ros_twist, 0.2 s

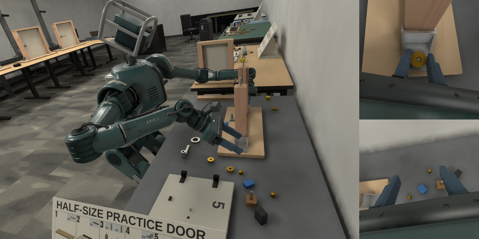R 525 -309 952, 81 7 -58, 9 -100 1, 75. L 519 296 787, -16 -69 -70, -98 21 2, 29. Base. Camera 568 -900 1378, -32 82 -48, 95 29 -14

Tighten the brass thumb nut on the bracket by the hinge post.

right_twist: {linear: {x: 0.000, y: 0.000, z: 0.000}, angular: {x: 0.00, y: 0.00, z: 0.00}}
right_gripper: {position: 0.075}
left_twist: {linear: {x: 0.001, y: -0.002, z: 0.000}, angular: {x: 0.01, y: 0.01, z: -0.76}}
left_gripper: {position: 0.043}
cmd_vel: {linear: {x: 0.000, y: 0.000}, angular: {z: 0.00}}
